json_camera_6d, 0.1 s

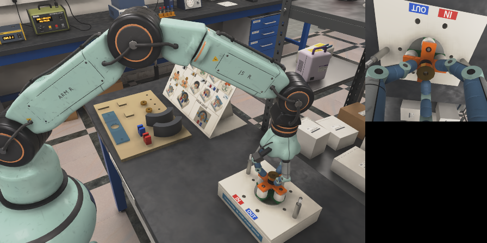R 245 143 750, 3 82 57, -15 -56 81, 34, tips 0 -25 146, 22 12 146, -22 12 146. Base. Camera 691, -3 -82 -58
{"arm": {"position": [0.245, 0.143, 0.750], "rotation": [-0.988, 0.110, -0.108, -0.151, -0.565, 0.811], "gripper": 0.034, "thumb": [0.000, -0.025, 0.146], "index": [0.022, 0.012, 0.146], "middle": [-0.022, 0.012, 0.146]}, "base": [0.000, 0.000, 0.000]}

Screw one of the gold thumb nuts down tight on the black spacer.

{"arm": {"position": [0.246, 0.143, 0.751], "rotation": [-0.807, 0.359, -0.470, -0.590, -0.450, 0.670], "gripper": 0.034, "thumb": [0.000, -0.025, 0.146], "index": [0.022, 0.013, 0.146], "middle": [-0.022, 0.012, 0.146]}, "base": [0.000, 0.000, 0.000]}
